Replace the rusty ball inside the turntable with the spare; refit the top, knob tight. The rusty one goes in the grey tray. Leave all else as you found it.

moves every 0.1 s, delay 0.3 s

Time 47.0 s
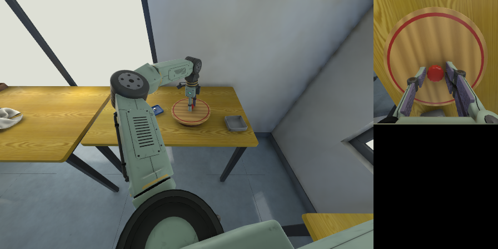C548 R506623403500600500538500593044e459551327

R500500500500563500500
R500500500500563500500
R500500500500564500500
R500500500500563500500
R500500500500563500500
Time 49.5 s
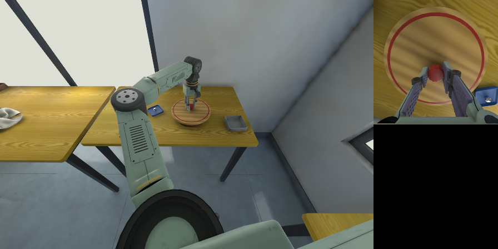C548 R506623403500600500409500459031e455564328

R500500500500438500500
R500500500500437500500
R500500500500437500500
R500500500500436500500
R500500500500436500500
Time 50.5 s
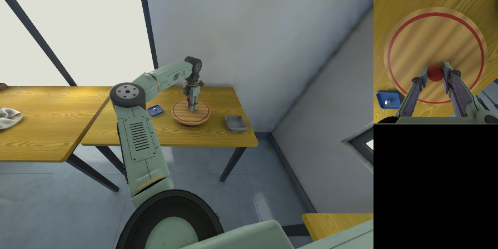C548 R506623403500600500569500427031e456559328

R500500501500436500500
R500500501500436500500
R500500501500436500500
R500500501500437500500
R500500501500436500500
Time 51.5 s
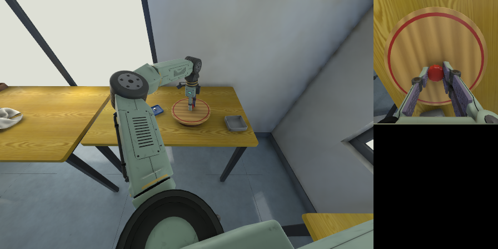C547 R506623403500600500526500597031e459550327

hold
R500500500
R501500499500500500500
hold
R500500500500504500500
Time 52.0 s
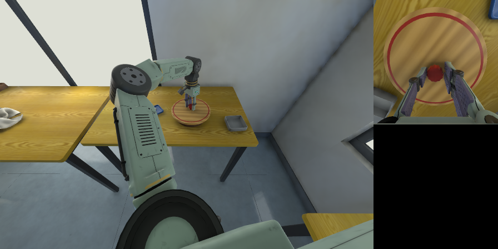C548 R506623403500600500441500580039e461546326

R500500500500525500500
R500500500500547500500
R500500500500559500500
R500500500500561500500
R500500500500561500500
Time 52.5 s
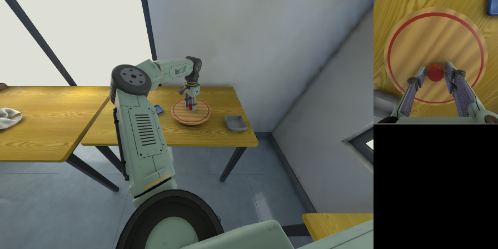C548 R506623403500600500452500588044e461547326

R499501500500561500500
R499501500500562500500
R500500500500563500500
R500500500500563500500
R501500500500562500500
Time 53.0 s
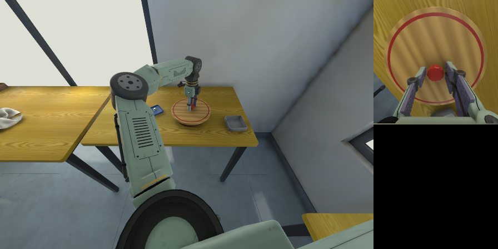C548 R506623403500600500544500590044e458552327

R500500500500562500500
R500500500500562500500
R500500500500563499500
R500501500500562500500
R500500500500562500500
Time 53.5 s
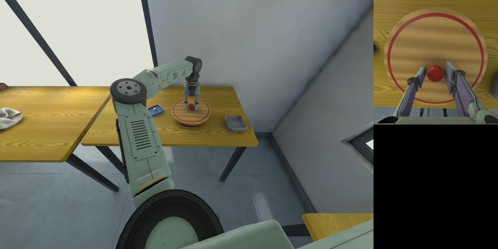C548 R506623403500600500600500491044e457557328

R500500500500563500500
R500500500500561500500
R500500500500563500500
R500500500500563500500
R500500500500562500500
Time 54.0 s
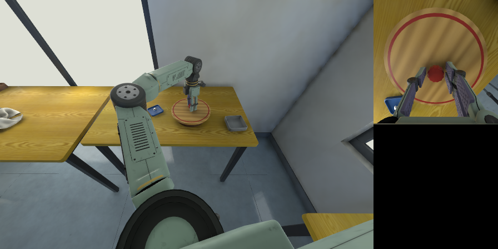C548 R506623403500600500537500407044e456560328

R500501500500563500500
R500500500500559500460
R500500500500538500460
R500500500500516500460
R500500500500503500462
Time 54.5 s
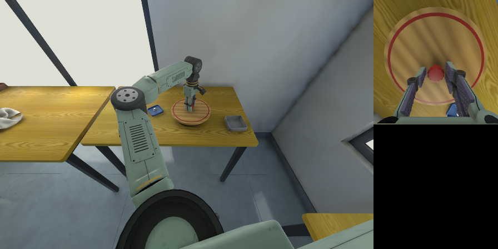C548 R506623403500600500433500426044e455563328

hold
hold
hold
hold
hold
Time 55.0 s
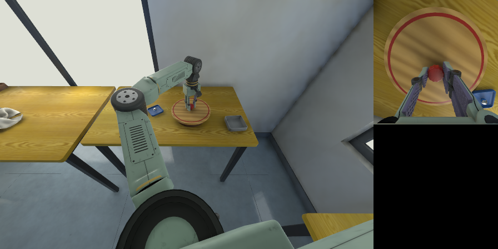C548 R506623403500600501412500453032e455564328

hold
R500500500500476500500
R500499500500452500500
R500499500500440500500
R500499500500439500500
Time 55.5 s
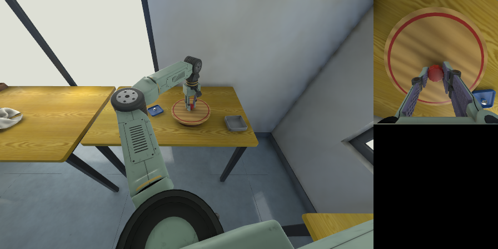C548 R506623403500600500412500452031e455564328

R500498500500440500500
R500498500500438500500e502490499
R500498500500440500500
R501498500500438500500
R501498500500438500500
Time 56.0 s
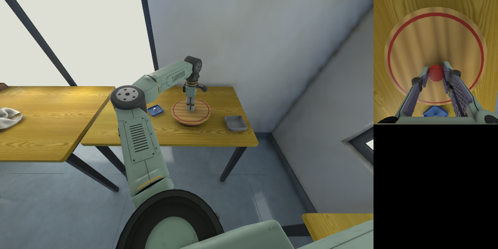C548 R506623403500600500480500402031e455562328

R501498500500439500500
R500498501500439500500
R500498501500438500500
R500498501500438500500
R500498501501439500500
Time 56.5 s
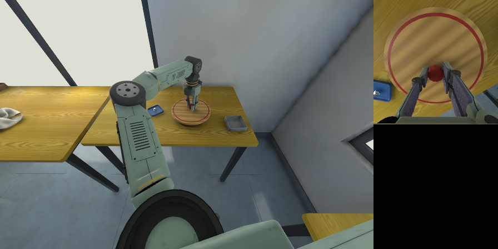C548 R506623403500600500583500444031e456558328

R500498501500439500500
R500498501500440500500
R500498501500439501500
R500498501500439501500
R500498501500438501500
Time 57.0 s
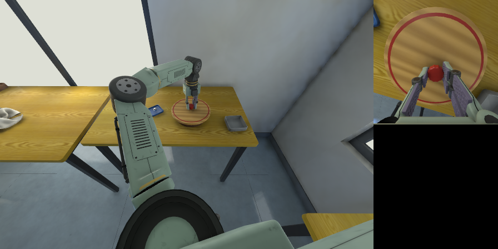C548 R506623403500600500588500547031e457554327

R500498501500439501500
R500498501500439501500
R500498501500442501500
R500498501500463500500
R500499500500484500500
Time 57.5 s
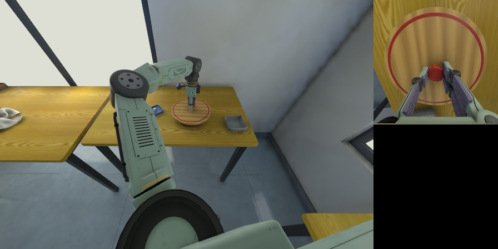C548 R506623403500600500501500600031e459549326

hold
hold
R498490500
R495481499500503500500
R484482496500516500500
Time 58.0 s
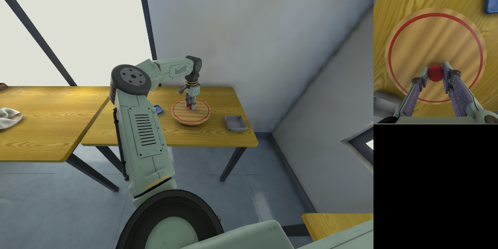C548 R506622403500600500447500585031e461546326

R472492492499531500500e476505490
R461498490500541500500e466510486
R458500488500545500500
R456499487500547500500
R456500488499548500500
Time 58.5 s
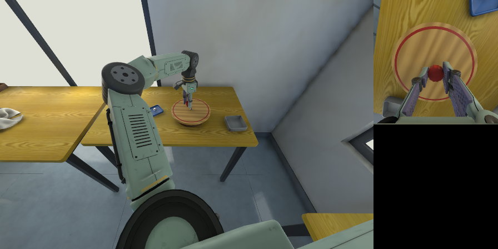C547 R502616402500600500461500592031e456545323

R455501488499548500500
R457500489500547500500
R455500488500548500500
R458501488500547501500
R460503489500547501500
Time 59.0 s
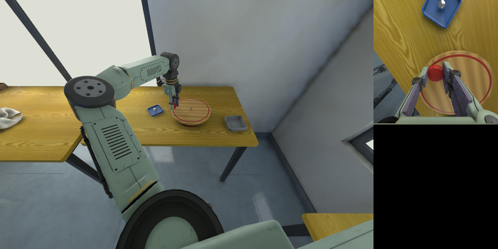C548 R478616395500600500547500588031e440549314

R466508491500543500500
R474518493500530500500
R484527496500515500500
R494534498
R499535500
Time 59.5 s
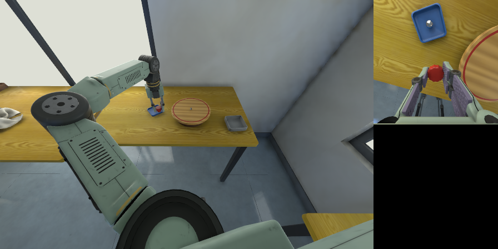C547 R457617390500600500597500526031e428553304

R501531500
R502526500500500500500
R501519500
R500513500500501500519
R500507500
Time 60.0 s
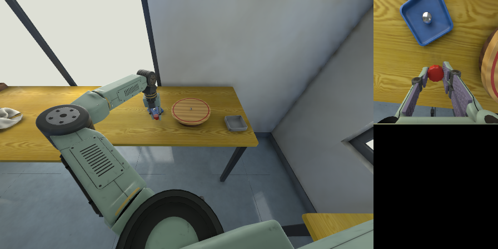C548 R453632389500600500599500513031e425561303

hold
hold
hold
hold
hold
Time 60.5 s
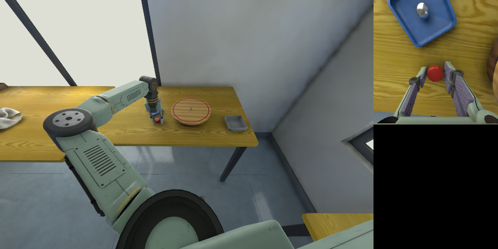C548 R453639389500600500599500512039e425564304

hold
R500489500
R500477500501501500500
R498471497503506498500
R497474493506513495479
R496482487511525490500
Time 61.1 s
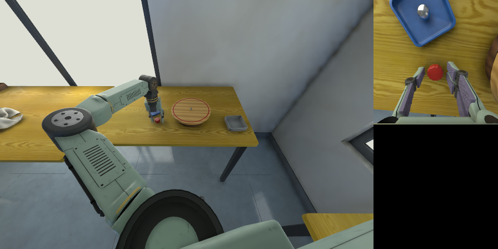C548 R453638389500600500599500512050e425564304

R497489482515534486500
R498496479519536483500
R502499479520532481500
R506500479520526479500
R509500480520520476500
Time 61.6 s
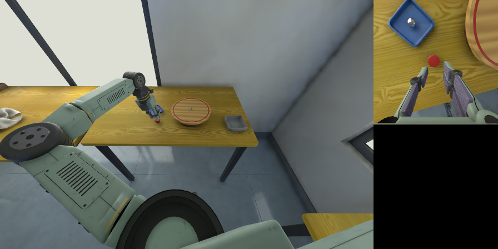C548 R452627384514598512597488479035e416563290

R513500483518513472500
R516500485514506469500
R519499489509498468500
R520499491504492466500
R521498494498488465500
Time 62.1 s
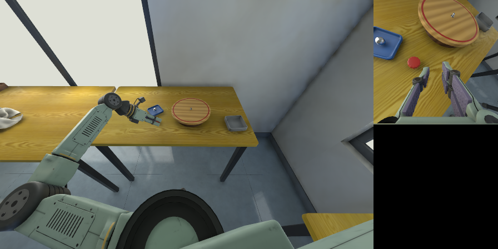C547 R455626373558576530571472435029e407590266

R521498496492485464500
R521499498487482464500
R521501499483480464500
R522503499481478465500
R522505498480477467500
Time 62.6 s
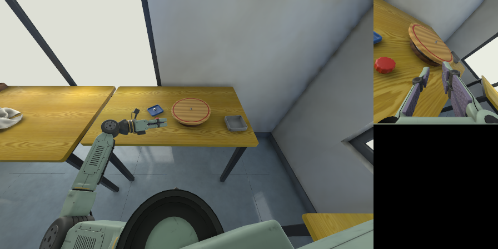C548 R466625369584526547551433446029e415620252

R522509496481478471500
R520512494483480476500
R515512494487484482500
R510510494491489488500
R505506497495494494500
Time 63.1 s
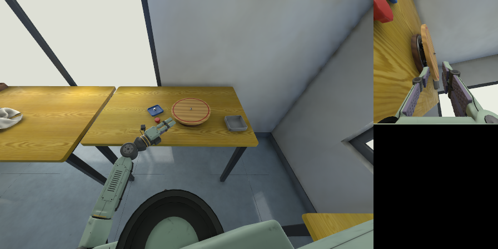C548 R477628368567501574515402488029e426635235

R501503499498498498500
hold
hold
R506500507
R511500515
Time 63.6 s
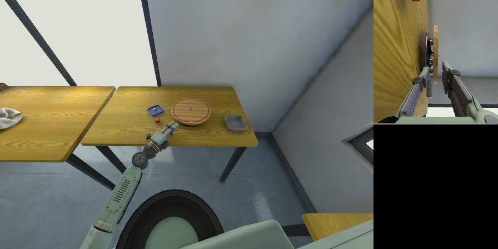C548 R481631366556500583500400500029e426633227

R513500519
R512500519
R511500518
R511500517
R511501515
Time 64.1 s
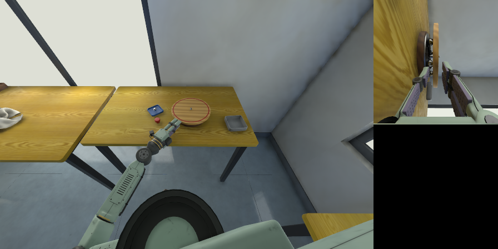C548 R485631372557500583500400500029e424632234

R509500512
R505500507
hold
hold
R500500500500500500471
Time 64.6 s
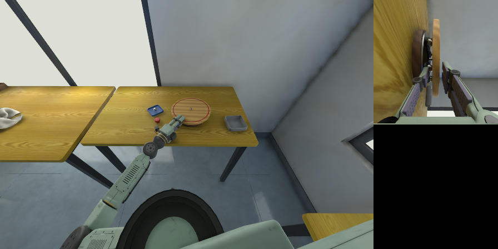C548 R490631379556500583500400500029e421631245

hold
hold
hold
hold
hold
hold
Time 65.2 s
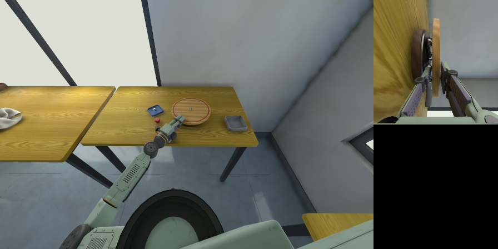C548 R490631380556500583500400500018e421630246

hold
hold
hold
R499497500501500499500
R499494500503500498500
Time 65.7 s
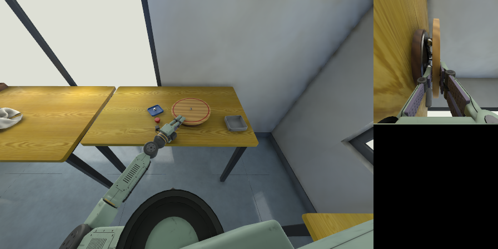C548 R490631380556500583500400500015e421630246

R500489500
R501485499
R500479499
R498475499503500498500
R489477495503500497500
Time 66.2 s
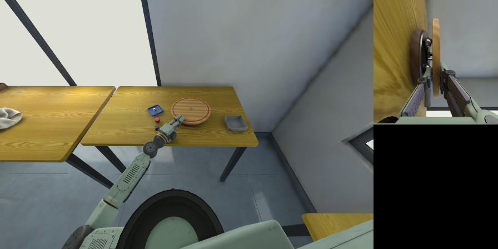C548 R490630380557499582500400499015e421630246

R477481490
R462489485
R453494482e520524463
R449498480e523524465
R448498479e522521469
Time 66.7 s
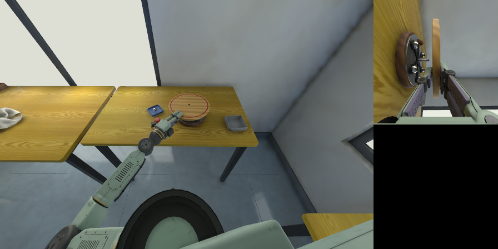C548 R486620378557498582499400499015e417624244

R448499479e519517475
R447499479e516513479
R447499479e513509483
R448499479e509506487
R448499479e507504490
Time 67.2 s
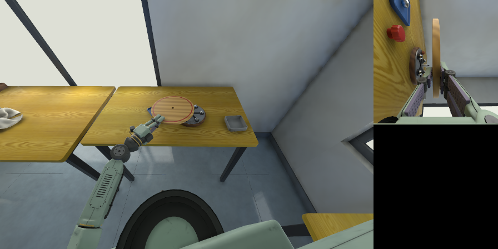C548 R460619367557498582499400498015e424630227

R447499479e504502493
R447498479e502500496
R447499480e499499499
R448499480e497496501
R448499479e495495503
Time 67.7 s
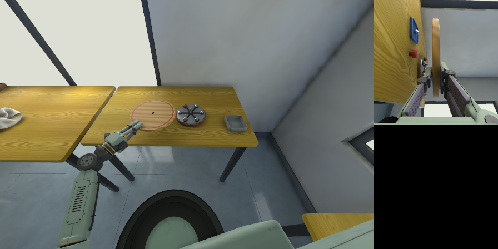C548 R433619356557498582499400498015e426630221

R447499479e493493505
R448500480e492492507
R455507482e493494510
R462515485e496499511
R476527491
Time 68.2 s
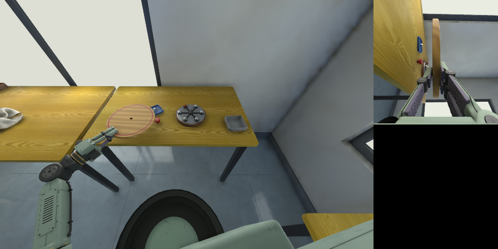C548 R406619345557498582499400498015e423626221

R488534496
R498537499
R500532500
R500526500
R500518501502500499500
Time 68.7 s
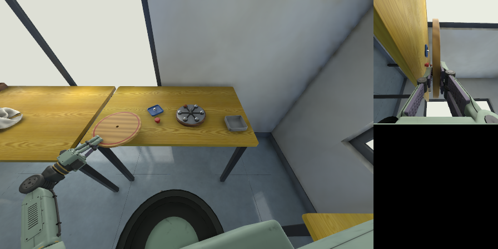C548 R390627339557498582499400498015e421625226

R501511501501500500500
R501507500499500501517
R500503499499500501500
hold
hold
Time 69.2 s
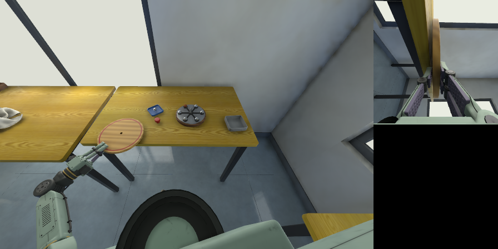C548 R390642339556499583499400499015e422629230

hold
hold
hold
hold
R494500490
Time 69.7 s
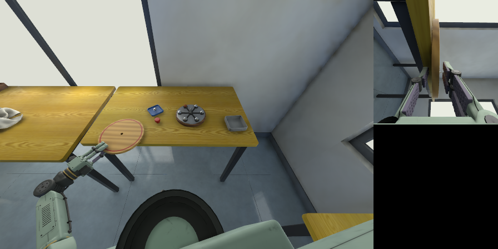C548 R390643339556500583500400500032e422629230

R487499481
R484494474498501502500
R489487476495504506508
R501471482490510513500
R515458493486516519500
R530460511484518522500
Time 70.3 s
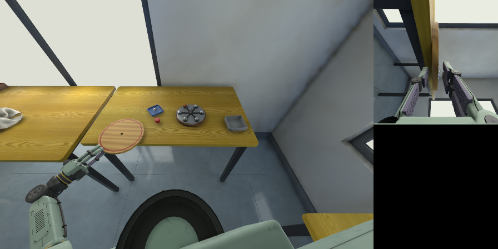C548 R387643334556500583500400500032e422627228

R539469526485518521500
R544481537488517519500
R545487542490516518500
R545493543491515517500
R545495543492513516500
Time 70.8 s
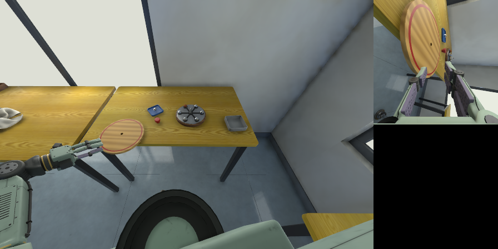C547 R395626333569538562534408519040e411605226

R544497542493512515500
R545497543494512514500
R546498544494512514500
R546499544495511515500
R545499542496510515500
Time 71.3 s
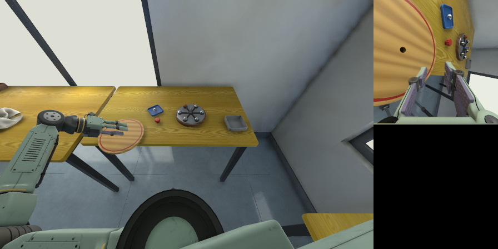C548 R416622353567564538562424520040e405587247

R546499541496510514500
R547500541496510514500
R546501540496510514500
R548499541497509515500
R548500540498509515500
